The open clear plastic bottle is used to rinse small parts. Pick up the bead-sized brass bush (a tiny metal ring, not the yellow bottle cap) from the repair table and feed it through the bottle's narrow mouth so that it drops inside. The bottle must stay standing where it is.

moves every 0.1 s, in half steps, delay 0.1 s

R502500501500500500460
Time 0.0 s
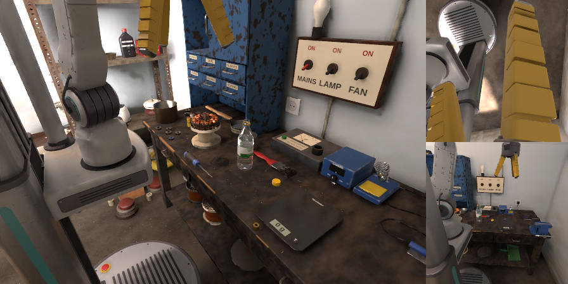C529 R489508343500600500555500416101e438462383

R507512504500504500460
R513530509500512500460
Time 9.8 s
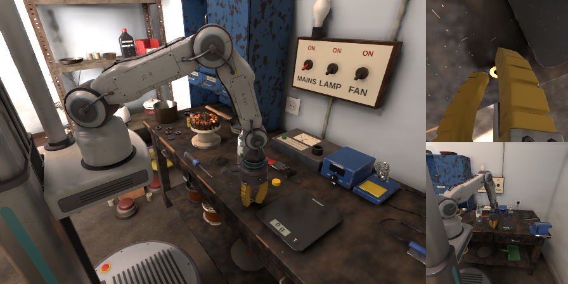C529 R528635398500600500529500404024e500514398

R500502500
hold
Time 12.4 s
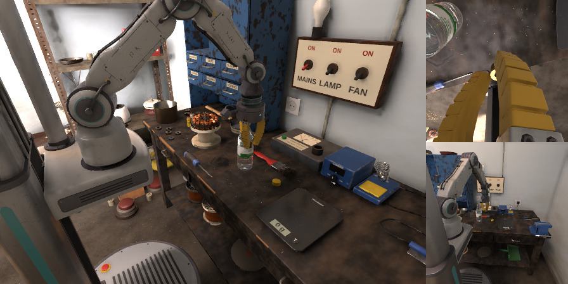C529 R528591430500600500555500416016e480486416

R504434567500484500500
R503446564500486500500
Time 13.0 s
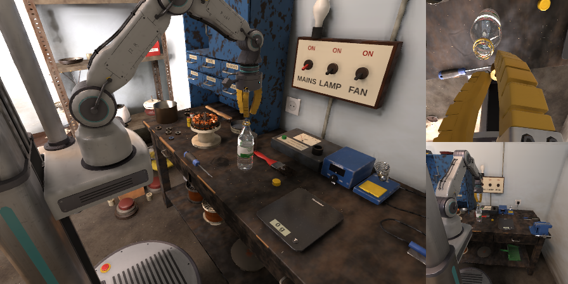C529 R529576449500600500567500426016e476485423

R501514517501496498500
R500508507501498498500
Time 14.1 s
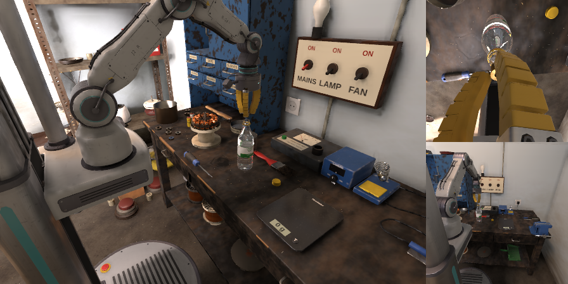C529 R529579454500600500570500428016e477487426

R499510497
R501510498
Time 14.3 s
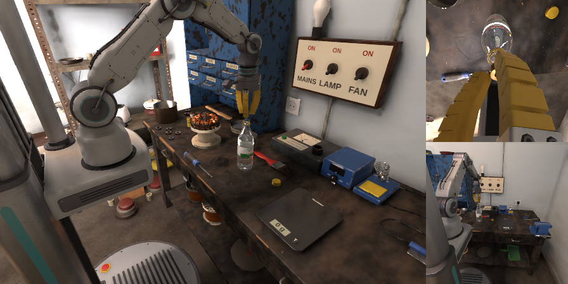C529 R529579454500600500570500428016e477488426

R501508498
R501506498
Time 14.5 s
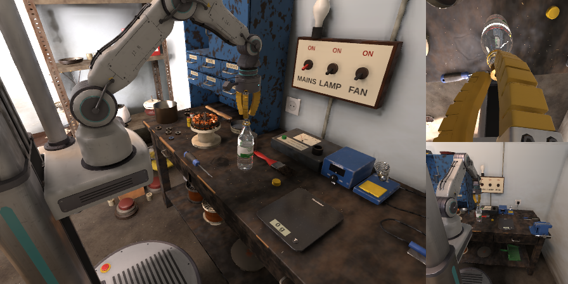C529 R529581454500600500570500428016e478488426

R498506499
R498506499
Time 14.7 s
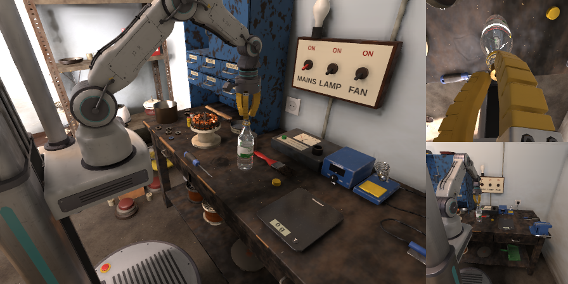C529 R529581454500600500570500428016e478488426

R500506500
R501504498
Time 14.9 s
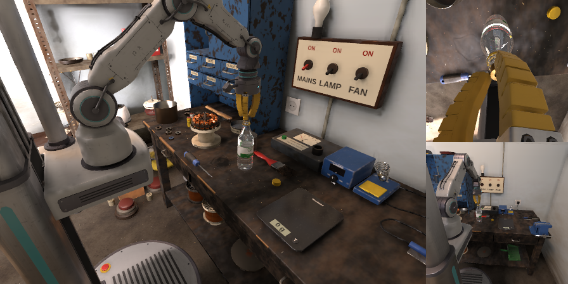C529 R529582454500600500570500428016e478489427

R501504498
hold
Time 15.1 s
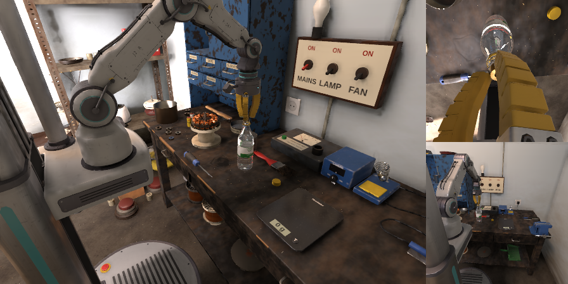C529 R529583454500600500570500428016e478489427

R500504500
hold
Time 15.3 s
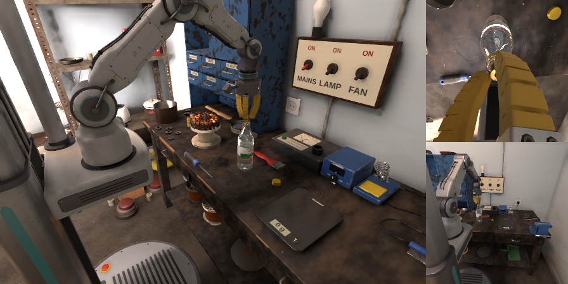C529 R529583454500600500570500428016e478489427

hold
hold
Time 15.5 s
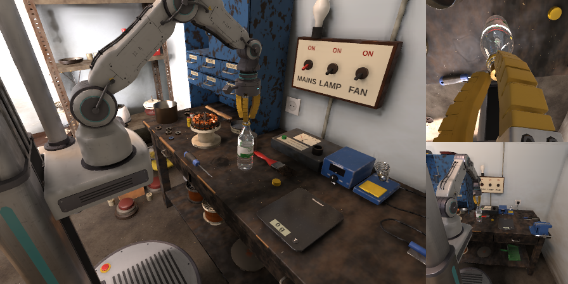C529 R529583454500600500570500428016e478489427

R501498498500500500510
hold
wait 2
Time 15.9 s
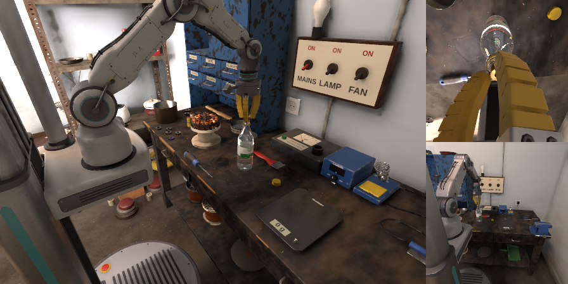C529 R529583454500600500570500428018e478489427

hold
hold
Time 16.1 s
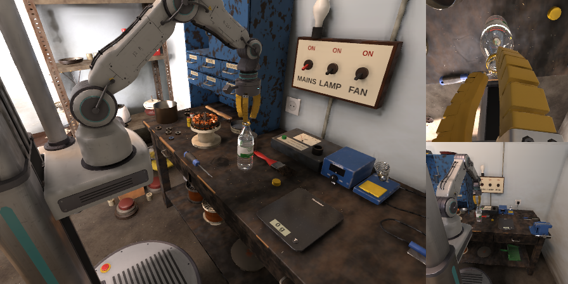C529 R529583454500600500570500428026e478489427

R498492499500500500540
R498476499500500500540
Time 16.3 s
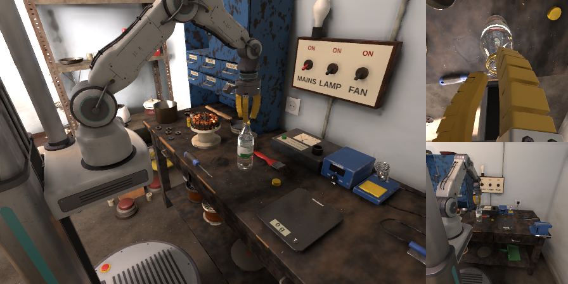C529 R529583454500600500570500428026e478489427

R500454500500500500536
R501434498
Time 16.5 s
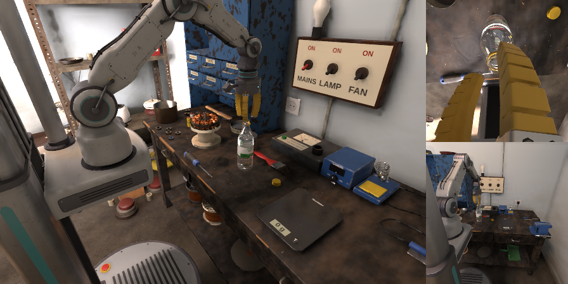C529 R529579454500600500570500428046e477487426

R499428497
R499434497
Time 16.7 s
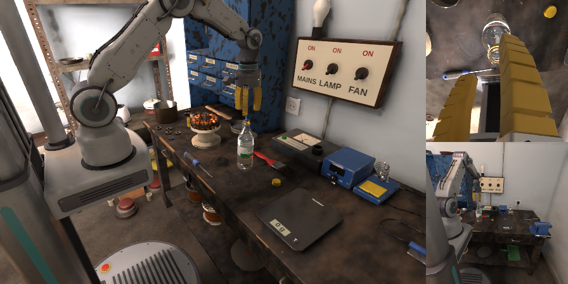C529 R529571454500600500570500428063e474484425

R500448500
R500464500
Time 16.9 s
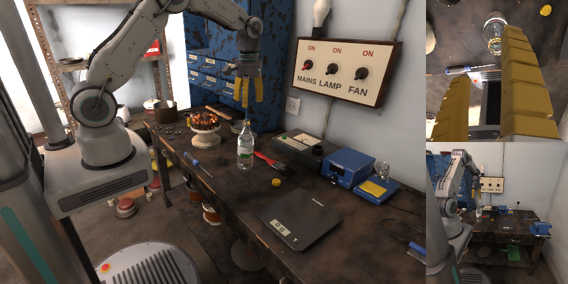C529 R529564454500600500570500428070e473483424

R501478498
hold
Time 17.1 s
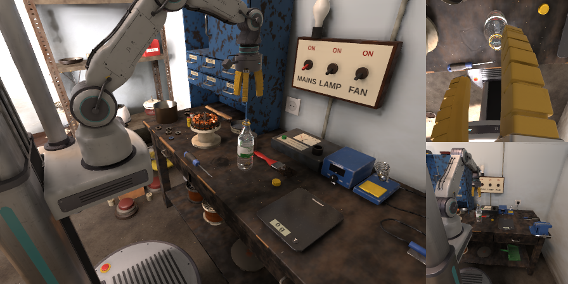C529 R529562454500600500570500428070e473482424

hold
hold
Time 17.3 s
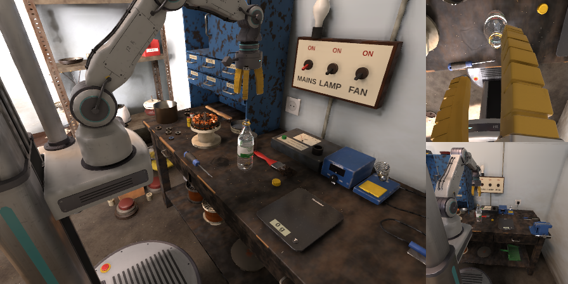C529 R529560454500600500570500428070e473482424

R500500500
hold
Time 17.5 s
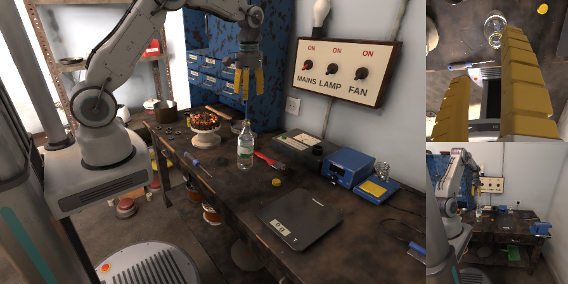C529 R529561454500600500570500428070e473482424

hold
hold
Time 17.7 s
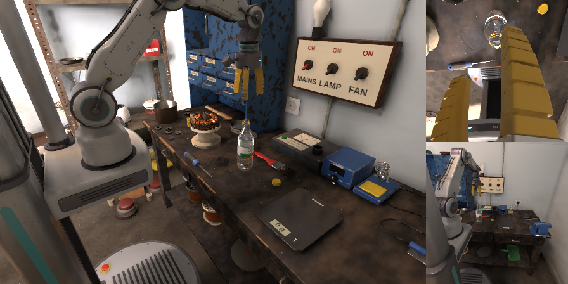C529 R529561454500600500570500428070e473482424

hold
hold
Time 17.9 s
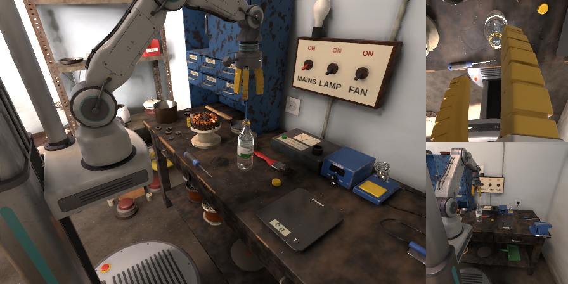C529 R529561454500600500570500428070e473482424

hold
hold
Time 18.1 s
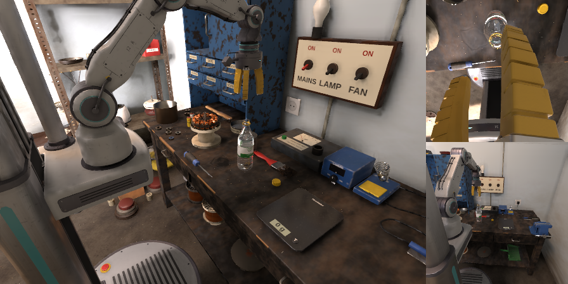C529 R529561454500600500570500428070e473482424

hold
hold
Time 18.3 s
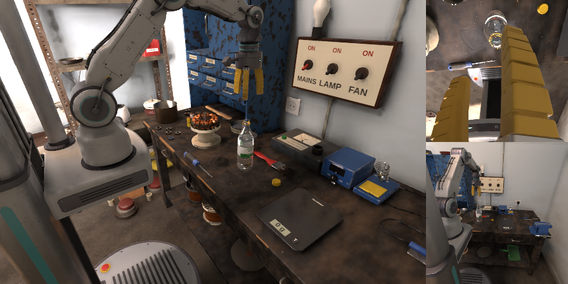C529 R529561454500600500570500428070e473482424

hold
hold
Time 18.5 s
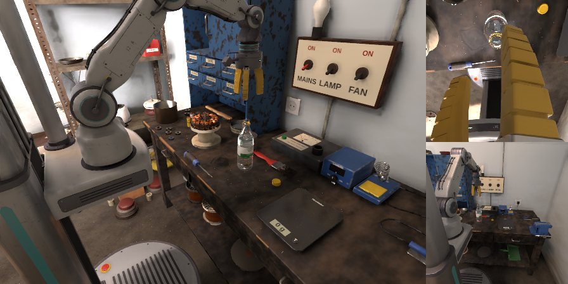C529 R529561454500600500570500428070e473482424

hold
hold
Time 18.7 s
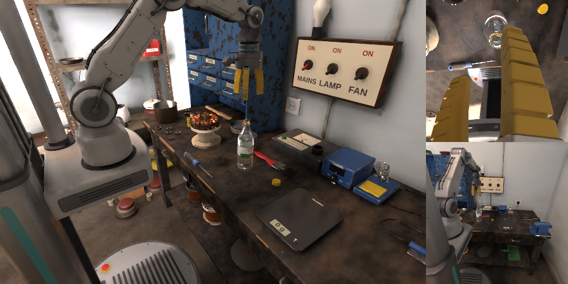C529 R529561454500600500570500428070e473482424

done
